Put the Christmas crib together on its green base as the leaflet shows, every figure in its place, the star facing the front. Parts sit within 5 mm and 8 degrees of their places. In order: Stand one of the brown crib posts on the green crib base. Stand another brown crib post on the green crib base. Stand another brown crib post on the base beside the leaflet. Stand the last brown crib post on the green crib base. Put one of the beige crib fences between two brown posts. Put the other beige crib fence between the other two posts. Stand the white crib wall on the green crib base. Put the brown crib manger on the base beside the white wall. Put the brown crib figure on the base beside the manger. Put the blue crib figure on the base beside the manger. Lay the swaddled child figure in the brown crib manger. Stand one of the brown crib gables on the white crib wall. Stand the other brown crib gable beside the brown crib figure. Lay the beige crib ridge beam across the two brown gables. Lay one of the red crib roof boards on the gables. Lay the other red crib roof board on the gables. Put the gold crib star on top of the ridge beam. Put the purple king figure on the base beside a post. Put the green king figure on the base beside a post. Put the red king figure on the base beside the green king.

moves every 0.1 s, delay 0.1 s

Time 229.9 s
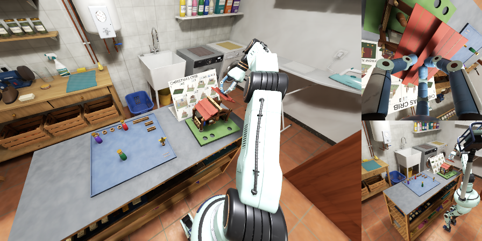C547 R569607409457589484419454464012t500483646i509508644m491508644e569554337

R500516500
hold
R500500500
hold
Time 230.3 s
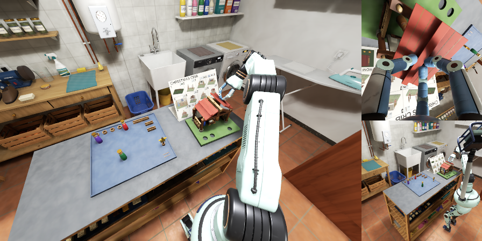C547 R569616410455588484420452464012t500483646i509508644m491508644e570556338

hold
R500502500501501499500
R500504500501501497500
R500504499
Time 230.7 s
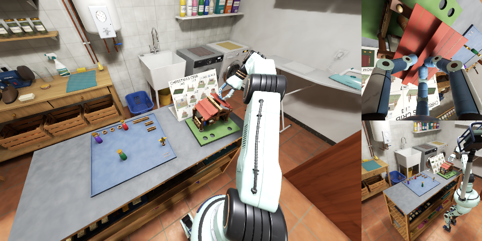C547 R569617410455588485419453464012t500483646i509508644m491508644e569555337

R500505500500501498500
R500506500
R500505500
R500505500
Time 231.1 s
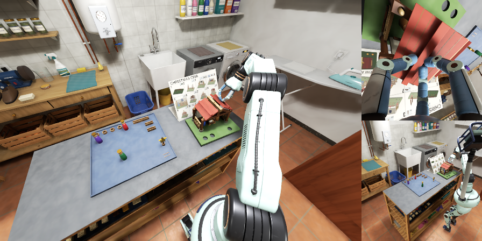C547 R569618410458589485418455465012t500483646i509508644m491508644e569554337

R500506500
R501506500
R501505500
R501505500
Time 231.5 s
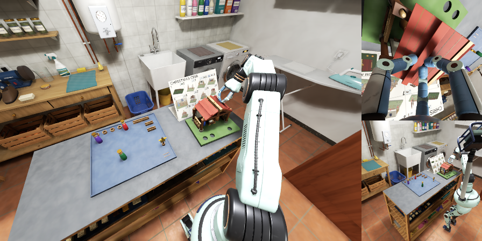C547 R569621410458589485418455465012t500483646i509508644m491508644e569554337

R500504500
hold
hold
Rt500508497m503495498
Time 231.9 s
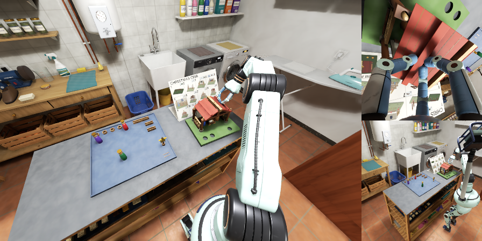C547 R570623410458590485418456465012t500482647i509508644m491508644e569555337

Rt500505498i500497499m500497499
Rt500499499i506501501m493501501
Rt500494500i511503503m489504503
Rt500494500i512504503m488504503
Rt500495500i510504502
R500501500t500498500i508503501
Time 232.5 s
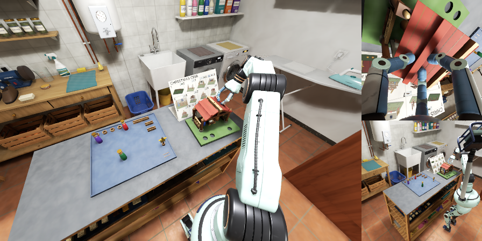C547 R570623410458590486418456465028t500477646i518510646m481512647e569554337

Ri507503501m499500500
R500500500
R503490501i505502502
R505477501
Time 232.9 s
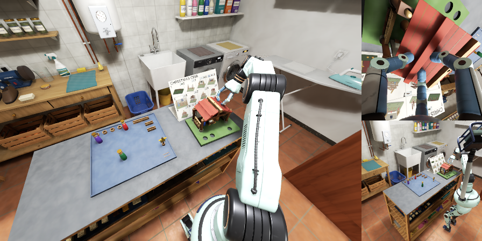C547 R570622410458589485418455465035t500475646i523513646m479512647e569555337

R498463498500503499500i499499500
R487456493498506497500i496499499
R468472483496512494500
R452496474494518492500
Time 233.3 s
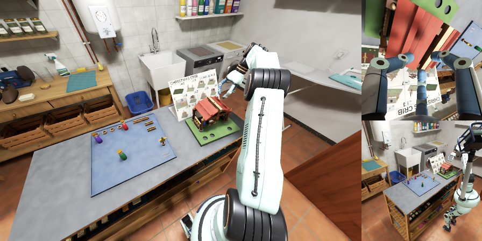C547 R567607408460591487414458472034t500475646i523513647m479512647e567550334

R445510470494521491500i499499500
R444514470494523490500
R445514470494523490500
R447514470495522491500
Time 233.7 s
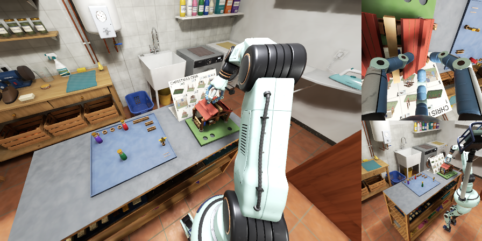C547 R543611395470595490405470505033t500475646i521512647m479512647e552530320

R446514471496522491500
R446514471496523492500
R446515471497523492500
R445515470498524492500
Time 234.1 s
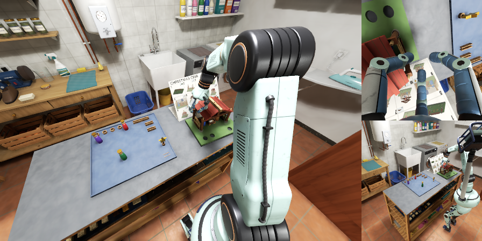C547 R520618382480598493409484539033t500475646i521512647m479512647e540522309

R445514470498524492500
R445515470498524492500
R445515471500524493500
R446516471500524494500
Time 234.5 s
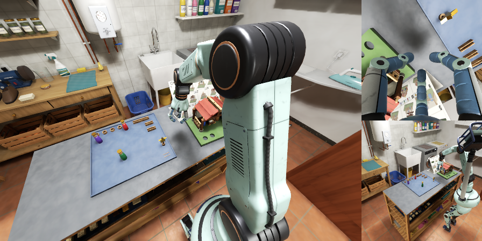C547 R499624370490599496425495566033t500475646i521512647m479512647e530519302

R451520473501522494500
R456525476501519494500
R471528485501513497500
R488528494500506500500
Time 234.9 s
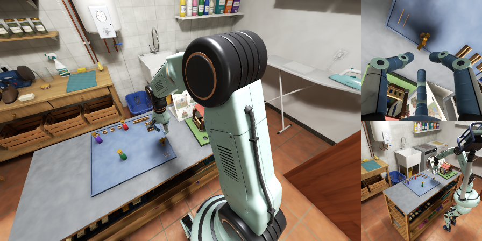C547 R476635358501600500452501588033t500475646i521512647m479512647e519522301

R498518498
hold
hold
hold
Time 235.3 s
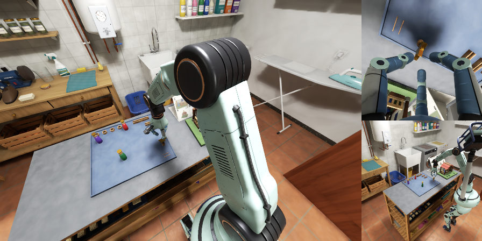C547 R474641357501600499454501589033t500475646i521512647m479512647e515525303

hold
hold
R500512501
R500524501500500499500
R500527500
